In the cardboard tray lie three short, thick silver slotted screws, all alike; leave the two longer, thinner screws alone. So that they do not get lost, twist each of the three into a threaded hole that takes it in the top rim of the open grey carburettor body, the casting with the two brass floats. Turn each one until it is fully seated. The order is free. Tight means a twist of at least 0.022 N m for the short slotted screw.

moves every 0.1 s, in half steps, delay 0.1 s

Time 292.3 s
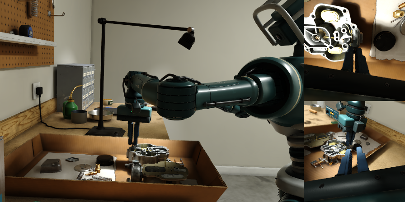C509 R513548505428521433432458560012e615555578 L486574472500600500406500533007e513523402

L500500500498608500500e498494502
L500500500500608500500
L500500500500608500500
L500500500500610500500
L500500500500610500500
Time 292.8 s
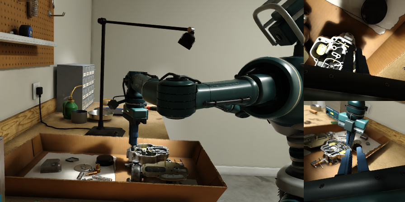C509 R513548505428521433432458560012e615555578 L486574472500600500481500598007e513522402

L500500500498608500500
L500500500498608500500
L500500500500610498500
L500500500500602498500
L500500500500562500500
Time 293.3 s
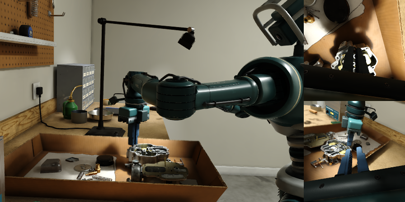C509 R513548505428521433432458560012e615555578 L486574472500600500575500566007e513523402

L500500500500522500500
hold
hold
L500500500500452500506e500494498
L500500500500406500500
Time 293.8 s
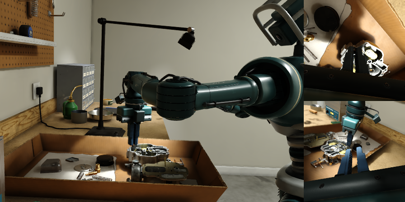C509 R513548505428521433432458560012e615555578 L486574472500600500583500555007e513522402

L500500500500392502500
L500500500500392502500
L500500500500392500500
L500500500500390500500
L500500500500390500500
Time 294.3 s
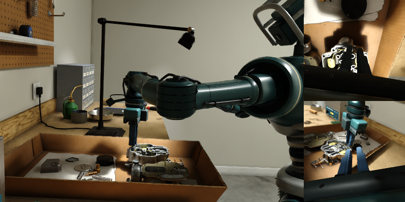C509 R513548505428521433432458560012e615555578 L486574472500600500496500600013e513523402

L500500500500392500500e500496498
L500500500500392500500
L500500500500392502500
L500500500500390500500
L500500500500390500500
